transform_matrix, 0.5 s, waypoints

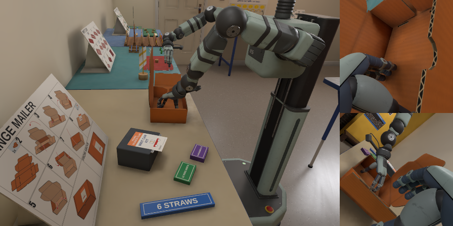R 478 -273 942, 4 51 -86, 8 86 51, 62, tips 13 3 105, 18 77 106, 3 79 105, -10 77 102. L 501 23 812, 4 -2 -100, -70 72 -4, 81, tips 13 10 103, 18 -89 104, 3 -90 105, -11 -90 102. Base. Camera 608 929 1318, -10 -86 -50, -99 10 4
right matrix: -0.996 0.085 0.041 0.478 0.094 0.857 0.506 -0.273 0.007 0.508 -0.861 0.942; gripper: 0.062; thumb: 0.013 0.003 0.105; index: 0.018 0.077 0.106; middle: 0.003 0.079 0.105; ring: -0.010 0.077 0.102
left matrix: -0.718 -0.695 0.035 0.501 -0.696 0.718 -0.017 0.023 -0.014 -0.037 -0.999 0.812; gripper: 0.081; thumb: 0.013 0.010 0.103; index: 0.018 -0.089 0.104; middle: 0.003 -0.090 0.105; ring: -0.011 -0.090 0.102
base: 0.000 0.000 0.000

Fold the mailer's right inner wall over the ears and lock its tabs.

right matrix: -0.996 0.083 0.041 0.480 0.091 0.821 0.563 -0.259 0.013 0.564 -0.826 0.873; gripper: 0.049; thumb: 0.013 0.009 0.104; index: 0.018 0.070 0.105; middle: 0.003 0.070 0.105; ring: -0.010 0.069 0.102
left matrix: -0.718 -0.696 0.024 0.499 -0.696 0.718 -0.011 0.026 -0.009 -0.025 -1.000 0.801; gripper: 0.073; thumb: 0.015 -0.003 0.107; index: 0.018 -0.089 0.105; middle: 0.003 -0.079 0.108
